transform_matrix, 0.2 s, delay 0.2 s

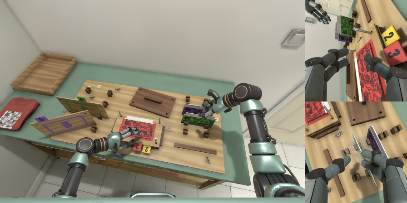R 519 -247 1000, 20 44 -88, 85 -53 -7, 20, tips 0 -19 145, 12 18 147, -12 18 147. L 415 77 942, 38 -85 -37, -35 23 -91, 29, tips 0 23 145, 12 -22 146, -12 -22 146. Base. Head 0 54. Camera 125 0 1641, 58 0 -81, 0 -100 0
right matrix: 0.493 0.847 0.197 0.519 0.730 -0.527 0.436 -0.247 0.473 -0.072 -0.878 1.000; gripper: 0.020; thumb: 0.000 -0.019 0.145; index: 0.012 0.018 0.147; middle: -0.012 0.018 0.147
left matrix: -0.855 -0.353 0.380 0.415 -0.473 0.232 -0.850 0.077 0.212 -0.907 -0.365 0.942; gripper: 0.029; thumb: 0.000 0.023 0.145; index: 0.012 -0.022 0.146; middle: -0.012 -0.022 0.146
base: 0.000 0.000 0.000
head: 0.000 0.949

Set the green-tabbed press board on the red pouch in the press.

right matrix: 0.493 0.847 0.197 0.519 0.730 -0.527 0.436 -0.248 0.474 -0.072 -0.878 1.000; thumb: 0.000 -0.020 0.145
left matrix: -0.714 -0.600 0.362 0.434 -0.597 0.252 -0.762 0.110 0.366 -0.760 -0.538 0.986; thumb: 0.000 0.024 0.145
